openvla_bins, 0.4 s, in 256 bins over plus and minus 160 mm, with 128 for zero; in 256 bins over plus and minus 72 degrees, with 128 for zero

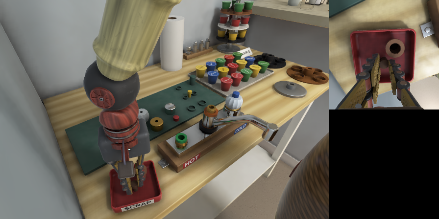R -76 177 460, 1 78 63, 97 -17 20, 16. Camera 471, -2 -78 -62

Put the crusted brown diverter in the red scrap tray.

128 128 127 128 128 128 60
